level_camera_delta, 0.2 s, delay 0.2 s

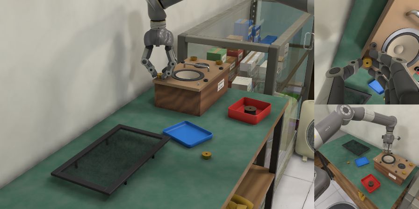R 6 535 1501, 3 100 0, 100 -3 -7, 24, tips 0 -22 176, 30 15 176, 0 25 179, -30 16 176. Base. Camera 683, 0 41 91, 100 1 0

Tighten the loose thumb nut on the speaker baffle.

R501500501500573500485t500509497i500500500m500490497r500500500 B500500500
